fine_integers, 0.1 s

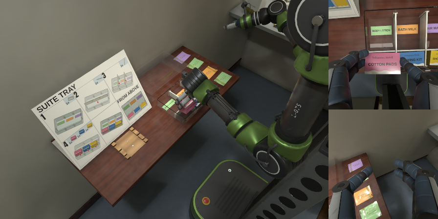R 509 -354 221, 72 -26 -64, -34 -94 0, 44, tips 0 -31 145, 12 30 147, -12 30 147. L 423 88 99, 34 1 -94, -12 -99 -5, 65, tips 0 41 145, 12 -38 147, -12 -43 147. Base. Camera 56 664 895, 40 -47 -79, -74 -67 2
50856,-35385,22085,26817,-4703,12513,4354,0,-3067,14525,1151,3001,14705,-1152,2991,14683,42335,8760,9850,-30565,1981,-5422,6451,0,4119,14537,1151,-3810,14673,-1152,-4276,14674,0,0,0

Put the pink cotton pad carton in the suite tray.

50835,-35375,22102,26818,-4706,12521,4337,0,-3073,14521,1151,3011,14699,-1151,2947,14676,42346,8695,9580,-30599,1999,-5467,4941,0,3167,14472,1151,-3391,14644,-1152,-2994,14572,9,0,-2
